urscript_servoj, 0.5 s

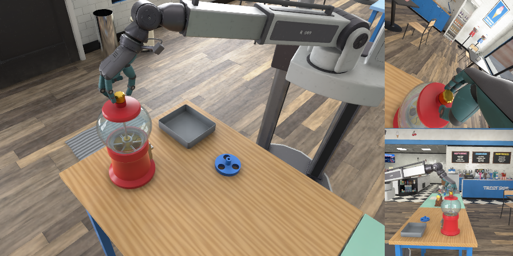R joints 41 100 226 11 -65 -17, 678 -491 349, 0 1 -100, 90 -43 -1, 35, tips 15 22 122, 24 73 123, 6 73 123, -8 31 77, -18 32 68. Torso joints 692. Base. Camera 1153 -5 835, -65 -34 -68, -49 87 3
servoj([0.7198, 1.7390, 0.226, 0.1877, -1.1268, -0.2994])
rq_move(158)
set_thumb([0.015, 0.022, 0.122])
set_index([0.024, 0.073, 0.123])
set_middle([0.006, 0.073, 0.123])
set_ring([-0.008, 0.031, 0.077])
set_little([-0.018, 0.032, 0.068])
set_torso([0.692])
set_base([0.000, 0.000, 0.0000])

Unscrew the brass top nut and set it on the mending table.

servoj([0.5678, 1.7351, 0.244, -0.4948, -1.3179, 0.9013])
rq_move(174)
set_thumb([0.015, 0.025, 0.123])
set_index([0.024, 0.067, 0.123])
set_middle([0.006, 0.069, 0.123])
set_little([-0.018, 0.033, 0.070])
set_base([0.000, 0.000, -0.0001])
